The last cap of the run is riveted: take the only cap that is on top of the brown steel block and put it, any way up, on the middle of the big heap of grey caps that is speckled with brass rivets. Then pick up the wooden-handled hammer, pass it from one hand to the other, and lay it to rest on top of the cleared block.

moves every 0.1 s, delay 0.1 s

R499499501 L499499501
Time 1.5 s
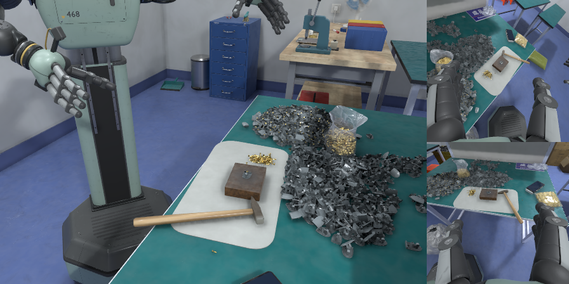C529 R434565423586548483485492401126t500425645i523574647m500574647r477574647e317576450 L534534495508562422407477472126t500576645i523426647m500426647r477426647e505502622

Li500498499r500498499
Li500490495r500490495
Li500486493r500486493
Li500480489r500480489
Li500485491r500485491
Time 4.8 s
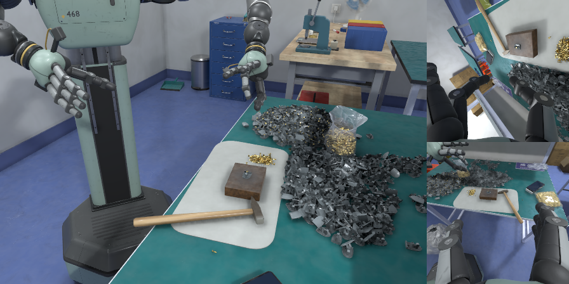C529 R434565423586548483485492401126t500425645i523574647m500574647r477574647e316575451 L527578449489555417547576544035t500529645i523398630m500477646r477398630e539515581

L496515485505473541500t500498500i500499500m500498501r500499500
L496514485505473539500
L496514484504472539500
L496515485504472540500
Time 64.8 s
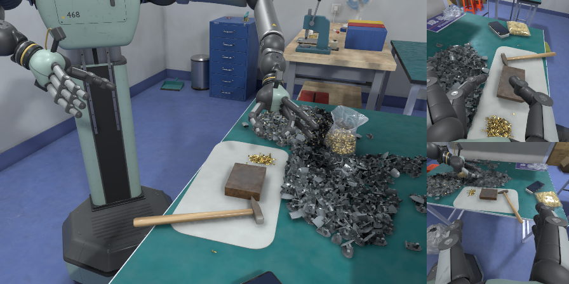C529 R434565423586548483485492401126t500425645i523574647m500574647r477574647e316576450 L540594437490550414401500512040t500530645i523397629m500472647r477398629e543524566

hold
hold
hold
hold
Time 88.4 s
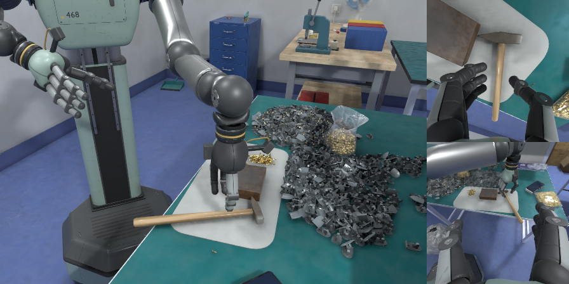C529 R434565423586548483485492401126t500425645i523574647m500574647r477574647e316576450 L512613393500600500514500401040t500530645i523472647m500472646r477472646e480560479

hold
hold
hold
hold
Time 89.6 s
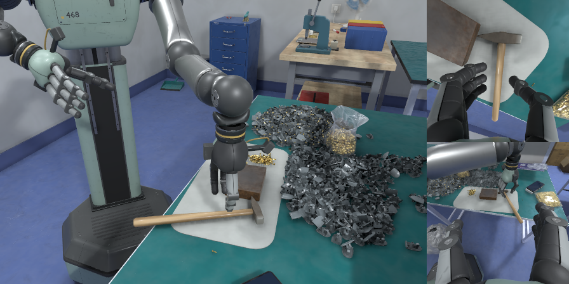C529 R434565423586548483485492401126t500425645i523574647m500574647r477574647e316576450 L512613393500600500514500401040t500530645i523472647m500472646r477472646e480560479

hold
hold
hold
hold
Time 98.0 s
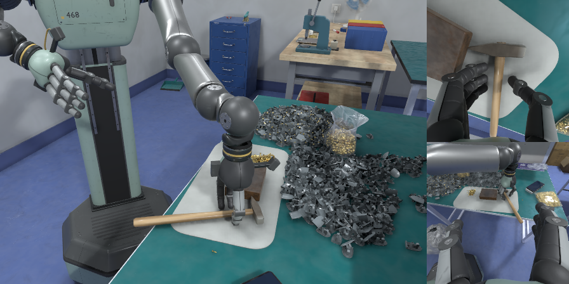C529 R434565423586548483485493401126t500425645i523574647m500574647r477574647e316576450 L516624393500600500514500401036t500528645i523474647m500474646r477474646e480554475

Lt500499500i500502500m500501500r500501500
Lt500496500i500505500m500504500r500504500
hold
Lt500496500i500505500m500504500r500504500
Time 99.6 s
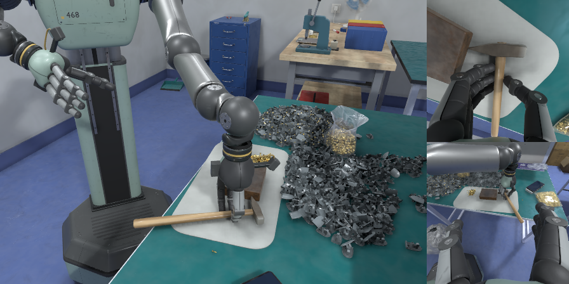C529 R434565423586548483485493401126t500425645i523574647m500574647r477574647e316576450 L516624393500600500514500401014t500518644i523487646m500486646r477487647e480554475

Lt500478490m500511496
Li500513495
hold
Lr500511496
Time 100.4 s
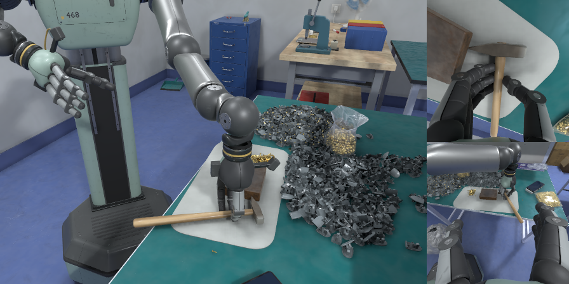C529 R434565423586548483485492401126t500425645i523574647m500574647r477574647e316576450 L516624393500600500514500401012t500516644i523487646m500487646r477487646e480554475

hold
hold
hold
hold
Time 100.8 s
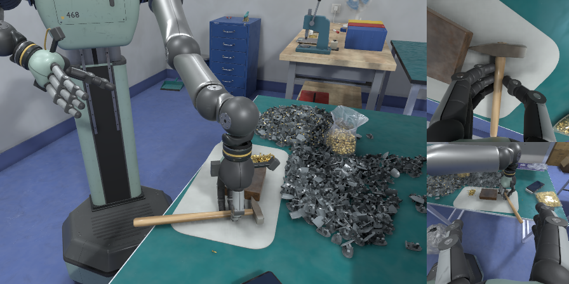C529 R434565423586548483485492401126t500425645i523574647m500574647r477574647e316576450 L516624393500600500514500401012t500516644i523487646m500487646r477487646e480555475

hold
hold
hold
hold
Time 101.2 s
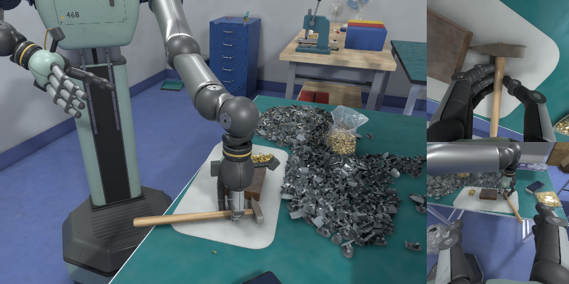C529 R434565423586548483485492401126t500425645i523574647m500574647r477574647e316576450 L516624393500600500514500401012t500516644i523487646m500487646r477487646e480555475

hold
hold
hold
hold
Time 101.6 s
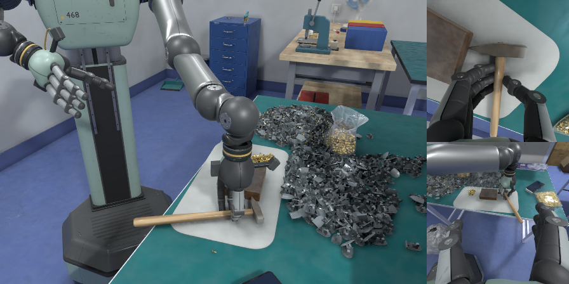C529 R434565423586548483485492401126t500425645i523574647m500574647r477574647e316576450 L516624393500600500514500401012t500516644i523487646m500487646r477487646e480555475

hold
hold
hold
hold
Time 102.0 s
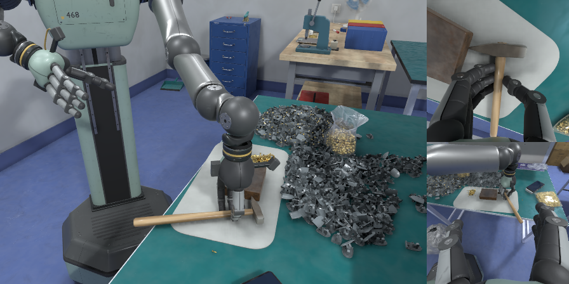C529 R434565423586548483485493401126t500425645i523574647m500574647r477574647e316576450 L517624393500600500514500401012t500516644i523487646m500487646r477487646e480555475

hold
hold
hold
hold
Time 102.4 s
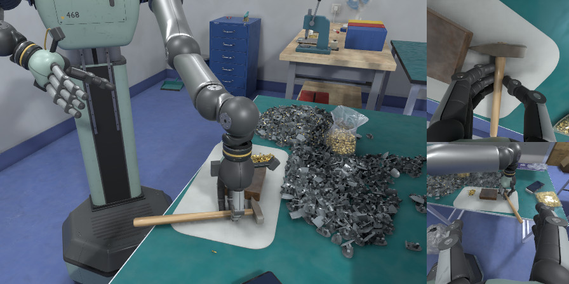C529 R434565423586548483485493401126t500425645i523574647m500574647r477574647e316576450 L516624393500600500514500401012t500516644i523487646m500487646r477487646e480555475

hold
hold
hold
hold
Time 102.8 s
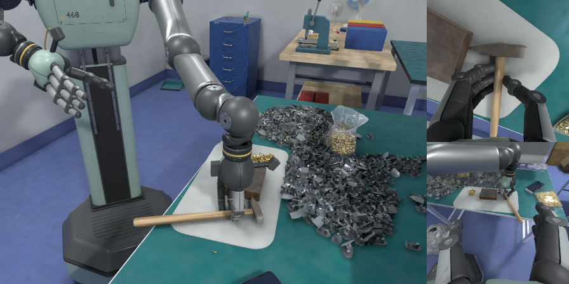C529 R434565423586548483485492401126t500425645i523574647m500574647r477574647e316576450 L516624393500600500514500401012t500516644i523487646m500487646r477487646e480555475

hold
hold
hold
hold
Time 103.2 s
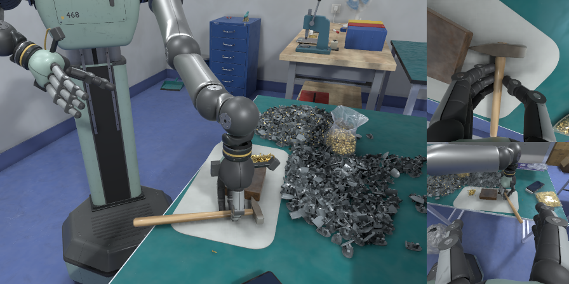C529 R434565423586548483485492401126t500425645i523574647m500574647r477574647e316576450 L516624393500600500514500401012t500516644i523487646m500487646r477487646e480555475

hold
hold
hold
hold
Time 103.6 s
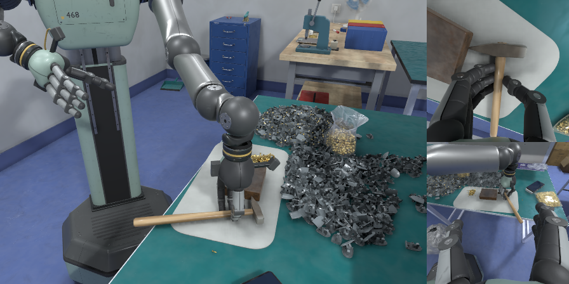C529 R434565423586548483485492401126t500425645i523574647m500574647r477574647e316576450 L516624393500600500514500401012t500516644i523487646m500487646r477487646e480555475

hold
hold
hold
hold
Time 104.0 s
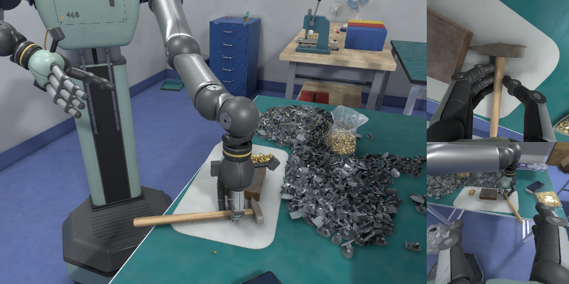C529 R434565423586548483485493401126t500425645i523574647m500574647r477574647e316576450 L516624393500600500514500401012t500516644i523487646m500487646r477487646e480555475

hold
Lt500480491r500512495
hold
hold
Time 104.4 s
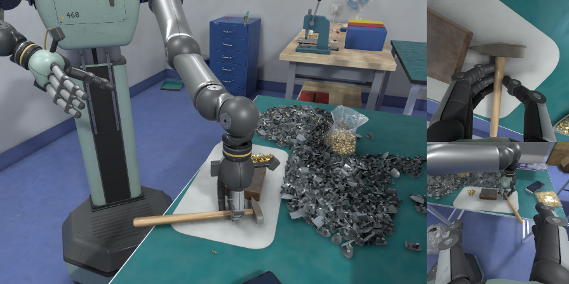C529 R434565423586548483485492401126t500425645i523574647m500574647r477574647e316576450 L516624393500600500514500401012t500517644i523487646m500487646r477487646e480555475

hold
hold
hold
hold
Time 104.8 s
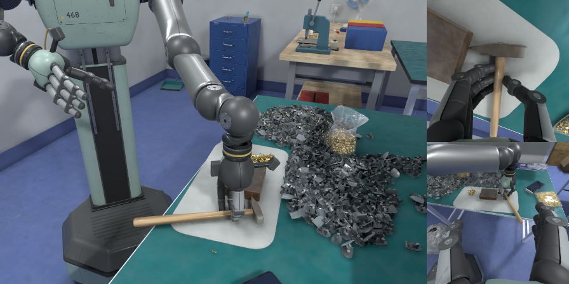C529 R434565423586548483485492401126t500425645i523574647m500574647r477574647e316576450 L516624393500600500514500401012t500517644i523487646m500487646r477487646e480555475

hold
hold
hold
hold
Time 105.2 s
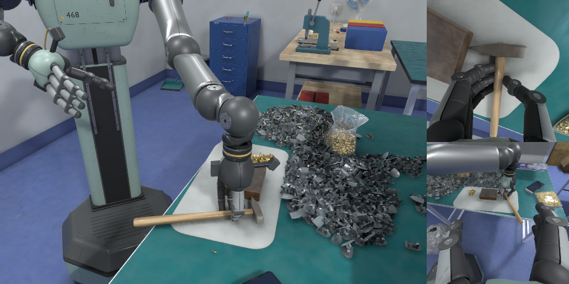C529 R434565423586548483485492401126t500425645i523574647m500574647r477574647e316576450 L516624393500600500514500401012t500517644i523487646m500487646r477487646e480555475

hold
hold
hold
hold
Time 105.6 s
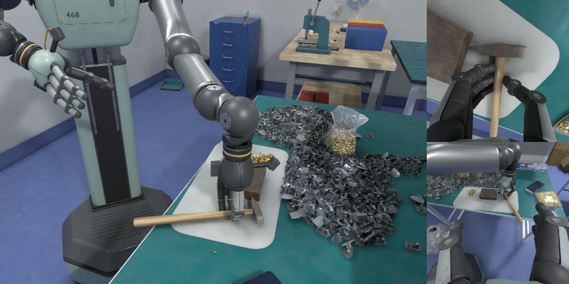C529 R434565423586548483485492401126t500425645i523574647m500574647r477574647e316576450 L516624393500600500514500401012t500517644i523487646m500487646r477487646e480555475

hold
hold
hold
hold
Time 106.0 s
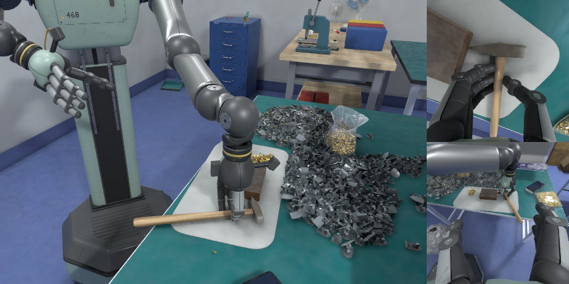C529 R434565423586548483485492401126t500425645i523574647m500574647r477574647e316576450 L516624393500600500514500401012t500517644i523487646m500487646r477487646e480555475

hold
hold
hold
hold
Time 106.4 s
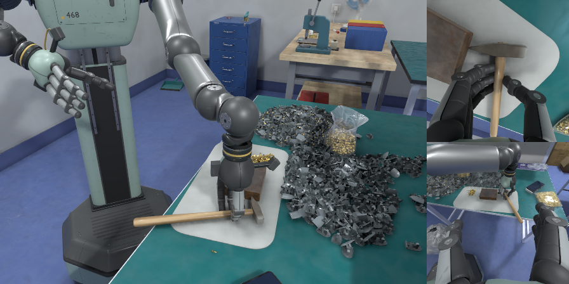C529 R434565423586548483485492401126t500425645i523574647m500574647r477574647e316576450 L516624393500600500514500401012t500517644i523487646m500487646r477487646e480555475

hold
hold
hold
hold
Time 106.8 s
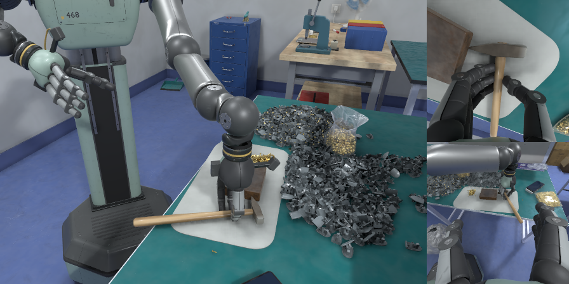C529 R434565423586548483485492401126t500425645i523574647m500574647r477574647e316576450 L516624393500600500514500401012t500517644i523487646m500487646r477487646e480555475

hold
hold
hold
hold
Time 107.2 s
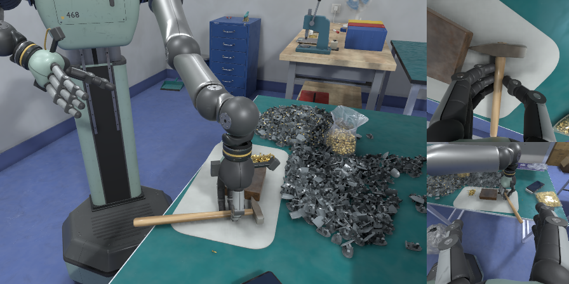C529 R434565423586548483485492401126t500425645i523574647m500574647r477574647e316576450 L516624393500600500514500401012t500517644i523487646m500487646r477487646e480555475

hold
hold
hold
hold
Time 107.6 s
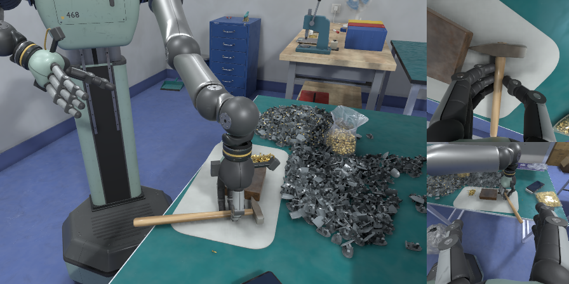C529 R434565423586548483485492401126t500425645i523574647m500574647r477574647e316576450 L516624393500600500514500401012t500517644i523487646m500487646r477487646e480555475

hold
hold
hold
hold
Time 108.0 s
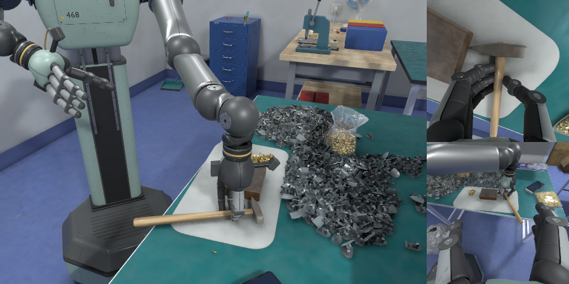C529 R434565423586548483485492401126t500425645i523574647m500574647r477574647e316576450 L516624393500600500514500401012t500517644i523487646m500487646r477487646e480555475

hold
hold
hold
hold
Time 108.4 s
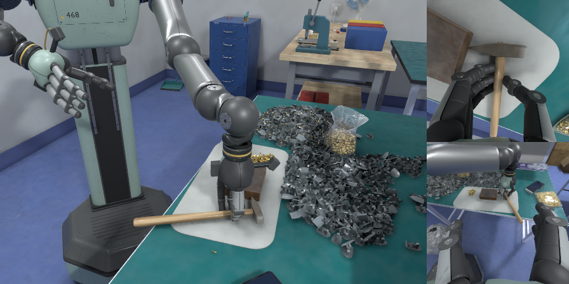C529 R434565423586548483485492401126t500425645i523574647m500574647r477574647e316576450 L516624393500600500514500401012t500517644i523487646m500487646r477487646e480555475

hold
hold
hold
hold
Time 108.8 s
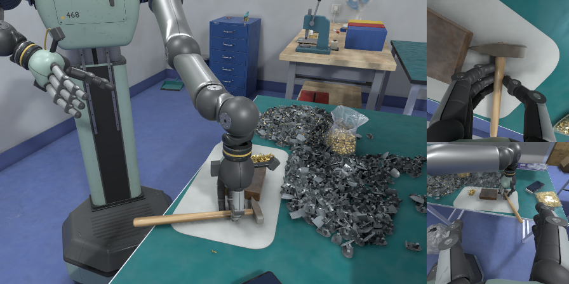C529 R434565423586548483485493401126t500425645i523574647m500574647r477574647e316576450 L516624393500600500514500401012t500517644i523487646m500487646r477487646e480555475

hold
hold
hold
hold
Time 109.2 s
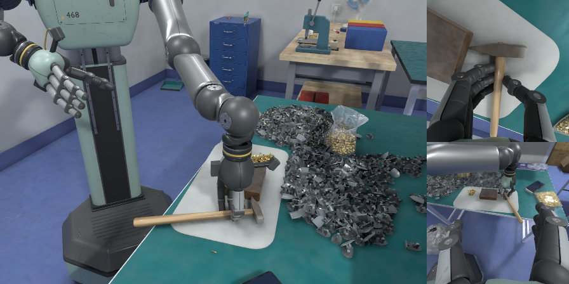C529 R434565423586548483485492401126t500425645i523574647m500574647r477574647e316576450 L516624393500600500514500401012t500517644i523487646m500487646r477487646e480555475

hold
hold
hold
hold
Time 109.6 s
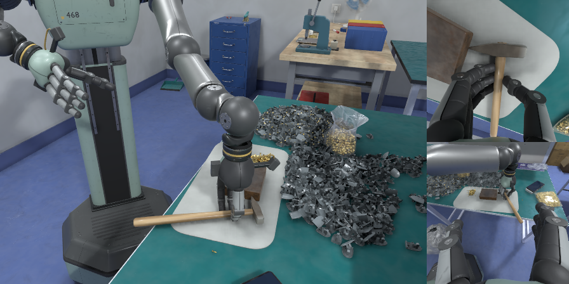C529 R434565423586548483485492401126t500425645i523574647m500574647r477574647e316576450 L516624393500600500514500401012t500517644i523487646m500487646r477487646e480555475

hold
hold
hold
hold
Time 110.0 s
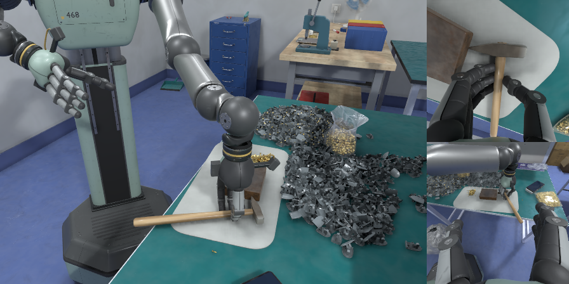C529 R434565423586548483485492401126t500425645i523574647m500574647r477574647e316576450 L516624393500600500514500401012t500517644i523487646m500487646r477487646e480555475

hold
hold
hold
hold
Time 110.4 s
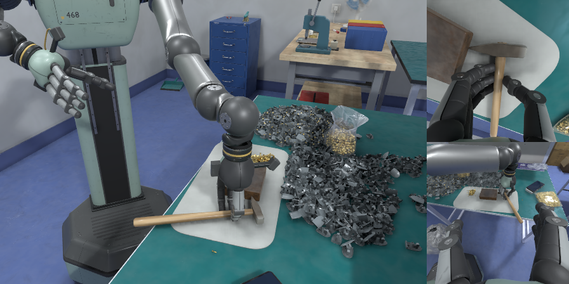C529 R434565423586548483485492401126t500425645i523574647m500574647r477574647e316576450 L516624393500600500514500401012t500517644i523487646m500487646r477487646e480555475

hold
hold
hold
hold
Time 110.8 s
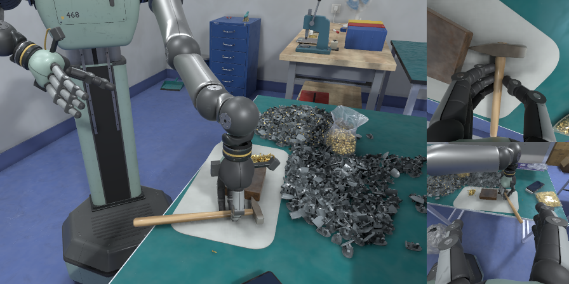C529 R434565423586548483485492401126t500425645i523574647m500574647r477574647e316576450 L516624393500600500514500401012t500517644i523487646m500487646r477487646e480555475

hold
hold
Ri500504498r500504498
Ri500513494r500513494
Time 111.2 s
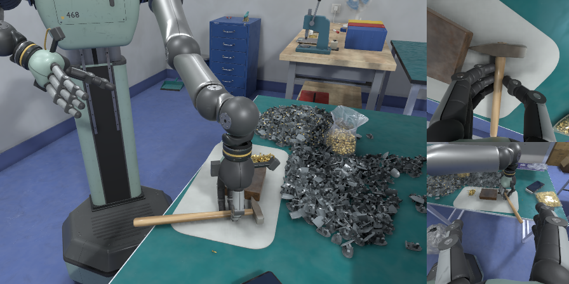C529 R434565423586548483485492401126t500425645i523574647m500574647r477574647e316576450 L516624393500600500514500401012t500517644i523487646m500487646r477487646e480555475

Ri500518490r500518490
Ri500524485r500524485
Ri500516489r500516489
Ri500512491r500512491
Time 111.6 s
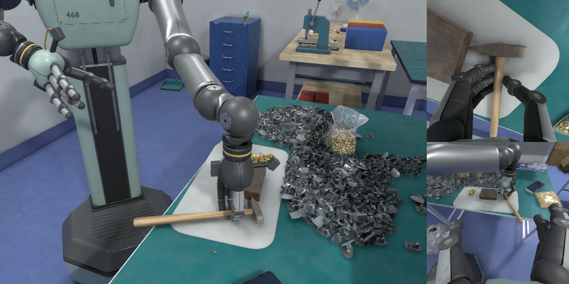C529 R434565423586548483485492401126t500425645i523595635m500574647r477595635e316576450 L516624393500600500514500401012t500517644i523487646m500487646r477487646e480555475

Ri500505496r500505496 Lr500513494
hold
hold
hold
